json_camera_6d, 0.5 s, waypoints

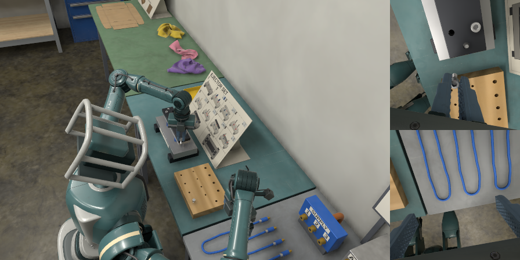R 131 294 1004, -5 73 69, 40 64 -65, 110. L -61 34 1376, -5 73 68, 100 8 -2, 11. Base. Camera 1140, 5 -73 -68
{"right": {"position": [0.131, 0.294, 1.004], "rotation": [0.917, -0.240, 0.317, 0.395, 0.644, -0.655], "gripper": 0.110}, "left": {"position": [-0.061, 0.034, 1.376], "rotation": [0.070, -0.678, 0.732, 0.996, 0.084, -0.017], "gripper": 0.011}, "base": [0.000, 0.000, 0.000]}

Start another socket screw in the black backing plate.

{"right": {"position": [0.131, 0.294, 1.004], "rotation": [0.917, -0.240, 0.317, 0.395, 0.644, -0.655], "gripper": 0.110}, "left": {"position": [-0.073, -0.015, 1.407], "rotation": [-0.249, -0.670, 0.700, 0.967, -0.133, 0.217], "gripper": 0.000}, "base": [0.000, 0.000, 0.000]}
